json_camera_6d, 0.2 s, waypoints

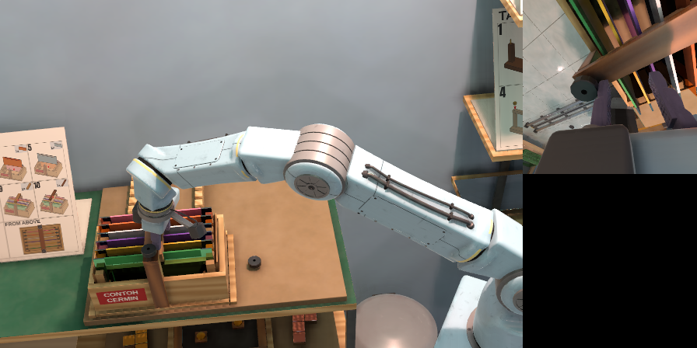R -206 135 1416, -7 73 68, 24 -65 72, 44. Base. Camera 1218, -7 -75 -66
{"arm": {"position": [-0.206, 0.135, 1.416], "rotation": [-0.968, -0.218, 0.128, 0.241, -0.653, 0.718], "gripper": 0.044}, "base": [0.000, 0.000, 0.000]}

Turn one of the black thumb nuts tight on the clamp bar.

{"arm": {"position": [-0.199, 0.146, 1.402], "rotation": [-0.968, -0.215, 0.129, 0.240, -0.652, 0.719], "gripper": 0.044}, "base": [0.000, 0.000, 0.000]}
